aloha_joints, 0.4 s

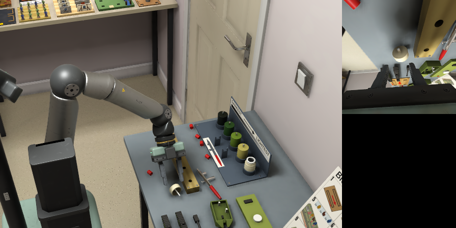R joints 82 6 -1 127 -46 61 -56, -59 -369 66, -63 -1 -78, 2 -100 0, 46. Torso joints 335. Base. Camera -1084 -27 1241, 74 -24 -63, -30 -95 1
[1.435, 0.113, -0.025, 2.213, -0.797, 1.056, -0.984, 0.42, 0.335, 0.000, 0.000, 0.000]

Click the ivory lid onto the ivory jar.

[1.393, 0.075, -0.011, 2.312, -0.995, 0.995, -0.954, 0.42, 0.335, 0.000, 0.000, 0.000]
